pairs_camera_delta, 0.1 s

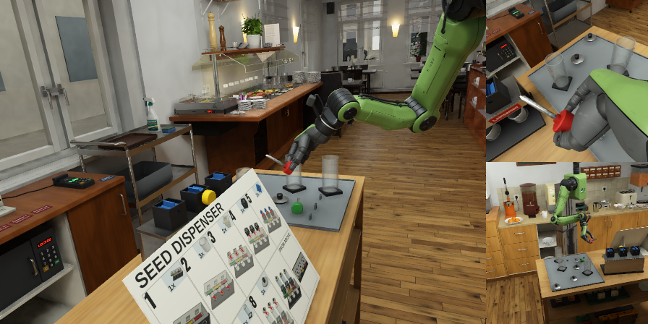R 135 12 985, -50 86 -10, -18 1 98, 20, tips 15 22 124, 15 68 125, 7 45 63, -11 43 56. Base. Camera 519, -8 -95 -30

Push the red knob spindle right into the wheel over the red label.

position x=+0 y=+19 z=-31 rotation rx=-7.2 ry=+12.9 rz=-3.8 grip=-15 thumb thumb_x=+1 thumb_y=+12 thumb_z=-2 index index_x=+1 index_y=-12 index_z=-2 middle middle_x=+0 middle_y=+0 middle_z=+0 | base forward=+0 left=+0 turn_left=+0.0
